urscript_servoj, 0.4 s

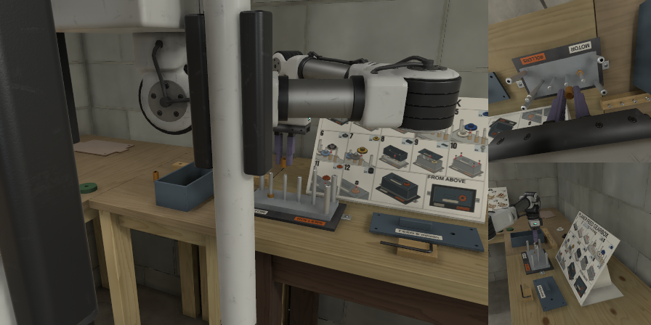R joints 78 90 -84 135 94 -94 57, 573 -61 125, 0 1 -100, -1 100 1, 16. Torso joints 638. Base. Camera -257 -343 399, 86 41 -31, 42 -91 -1
servoj([1.3630, 1.5626, -1.4733, 2.3578, 1.6401, -1.6370, 0.9894])
rq_move(218)
set_torso([0.638])
set_base([0.000, 0.000, 0.0000])

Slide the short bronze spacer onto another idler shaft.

servoj([1.3749, 1.5619, -1.4727, 2.3495, 1.6364, -1.6405, 0.9695])
rq_move(255)
